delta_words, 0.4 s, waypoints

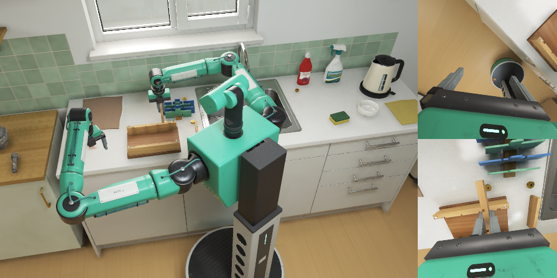R -279 1261 1530, 0 100 1, 99 0 17, 11. L -526 1151 1108, 0 100 0, 78 0 63, 110. Base. Camera 1408, -1 70 72, 100 2 0

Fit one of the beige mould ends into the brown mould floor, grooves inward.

R right 43 down 8 near 77 tipaway 0 close 11 L right 0 tipaway 0 B500500500
